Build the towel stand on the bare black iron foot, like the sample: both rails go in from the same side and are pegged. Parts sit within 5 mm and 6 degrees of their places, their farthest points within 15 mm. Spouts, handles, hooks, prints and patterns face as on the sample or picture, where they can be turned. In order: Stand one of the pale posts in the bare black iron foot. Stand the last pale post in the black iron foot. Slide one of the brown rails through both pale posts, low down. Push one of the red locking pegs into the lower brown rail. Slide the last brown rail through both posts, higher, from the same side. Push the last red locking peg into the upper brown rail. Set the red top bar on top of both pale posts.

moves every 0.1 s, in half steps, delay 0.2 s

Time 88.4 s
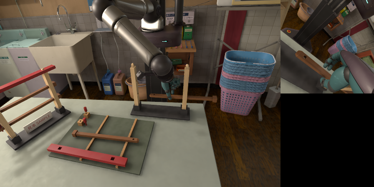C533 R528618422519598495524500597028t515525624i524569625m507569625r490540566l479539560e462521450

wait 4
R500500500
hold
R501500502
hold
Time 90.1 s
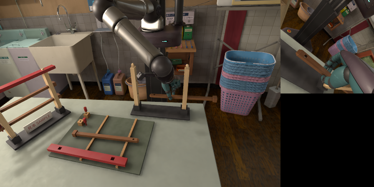C533 R528618422519598495524500597013t515532625i521560626m504560626r490540566l479539560e462521450

Rt501516495i500494498m500490495
Ri500499499m500492495
hold
hold
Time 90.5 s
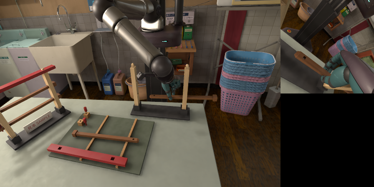C533 R528618422519598495524500597011t515532626i521559627m504559626r490540566l479539560e462521450

hold
R495498502
R489498505
R479496507
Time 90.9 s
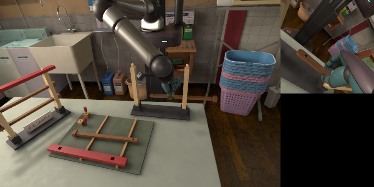C533 R528618422519598495524500597011t515534625i521560627m504560626r490540566l479539560e462521450

R471496509501502502500
R465496511
R463498510500500504500
R461498511
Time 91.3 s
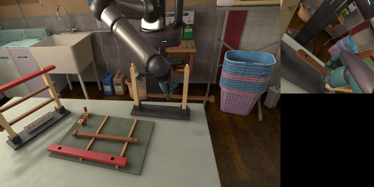C533 R524618423519598495525500597011t515534625i521560627m504560626r490540566l479539560e459520452

R464498512499500503500
R472498510
R479498507501502502500
hold
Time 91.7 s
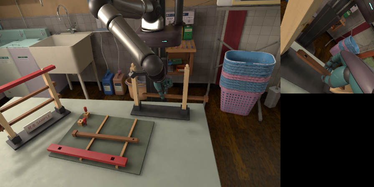C533 R518618424517598495525501597011t515534625i521560627m504560626r490540566l479539560e457519454

hold
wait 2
R497498503
R495498502
R488498503500498500500
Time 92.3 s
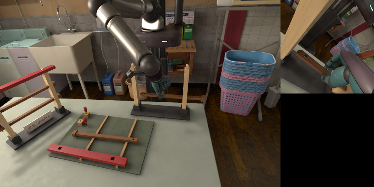C533 R516618425516599495525501597011t515534625i521560627m504560626r490540566l479539560e456518455

R482498504
R478498505
R477498508
R474500510
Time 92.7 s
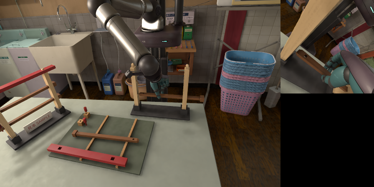C533 R514617425516599495524501597011t515534625i521560626m504560626r490540566l479539560e456518456

R469500509
R463498510
R459498512
R459498512
